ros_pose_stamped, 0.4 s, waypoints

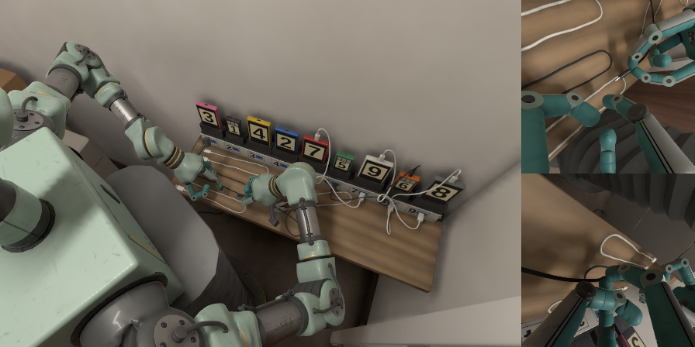R 365 52 843, -33 54 -78, -41 66 63, 13, tips 0 28 99, 8 1 141, -7 1 141. L 317 129 859, 35 -58 -73, 39 -62 68, 10, tips 0 0 147, 16 -10 108, -17 -10 109. Base. Camera 169 -295 1705, 28 39 -88, 75 -66 -5
right_pose: {position: {x: 0.3647, y: 0.0525, z: 0.8428}, orientation: {x: 0.259, y: -0.906, z: -0.322, w: 0.091}}
right_gripper: {position: 0.0127}
right_thumb: {thumb_x: 0.0000, thumb_y: 0.0280, thumb_z: 0.0991}
right_index: {index_x: 0.0076, index_y: 0.0005, index_z: 0.1410}
right_middle: {middle_x: -0.0075, middle_y: 0.0005, middle_z: 0.1408}
left_pose: {position: {x: 0.3172, y: 0.1287, z: 0.8590}, orientation: {x: 0.895, y: 0.255, z: 0.097, w: 0.352}}
left_gripper: {position: 0.0098}
left_thumb: {thumb_x: 0.0000, thumb_y: 0.0000, thumb_z: 0.1469}
left_index: {index_x: 0.0164, index_y: -0.0095, index_z: 0.1084}
left_middle: {middle_x: -0.0170, middle_y: -0.0101, middle_z: 0.1086}
base: {forward: 0.0000, left: 0.0000, turn_left: 0.000}

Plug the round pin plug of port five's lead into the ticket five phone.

right_pose: {position: {x: 0.3779, y: 0.0426, z: 0.8931}, orientation: {x: 0.307, y: -0.902, z: -0.294, w: 0.071}}
right_gripper: {position: 0.0003}
right_thumb: {thumb_x: 0.0000, thumb_y: 0.0279, thumb_z: 0.0991}
right_index: {index_x: -0.0023, index_y: 0.0002, index_z: 0.1359}
right_middle: {middle_x: 0.0026, middle_y: -0.0003, middle_z: 0.1353}
left_pose: {position: {x: 0.3172, y: 0.1286, z: 0.8589}, orientation: {x: 0.895, y: 0.255, z: 0.097, w: 0.352}}
left_gripper: {position: 0.0104}
left_thumb: {thumb_x: 0.0000, thumb_y: -0.0009, thumb_z: 0.1465}
left_index: {index_x: 0.0165, index_y: -0.0098, index_z: 0.1089}
left_middle: {middle_x: -0.0169, middle_y: -0.0100, middle_z: 0.1085}
